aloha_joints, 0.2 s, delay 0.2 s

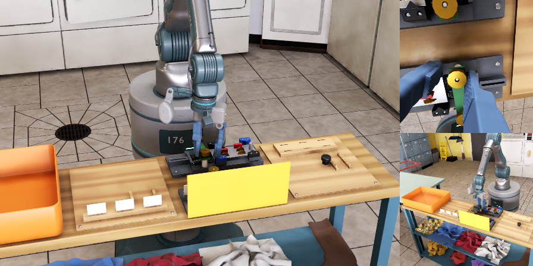R joints -6 22 117 -6 41 -155, 489 29 868, -2 -7 -100, -25 -96 7, 38. Torso joints 93. Base. Camera 1927 -116 1725, -87 9 -48, 10 99 0
[-0.100, 0.392, 2.050, -0.102, 0.723, -2.706, 0.42, 0.093, 0.000, 0.000, 0.000]

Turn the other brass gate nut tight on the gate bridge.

[-0.101, 0.393, 2.050, -0.102, 0.724, -2.706, 0.00, 0.093, 0.000, 0.000, 0.000]
